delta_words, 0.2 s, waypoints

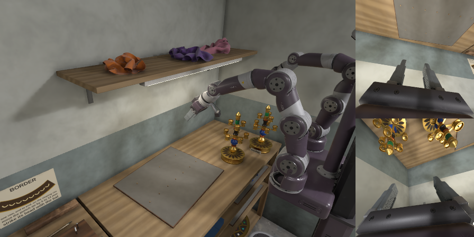R 539 361 1240, -34 79 51, -83 0 -55, 94. L 74 468 1011, -47 80 38, -64 -1 -77, 45. Base. Camera 843, 1 43 90, 100 -2 0

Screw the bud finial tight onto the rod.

R up 22 L up 22
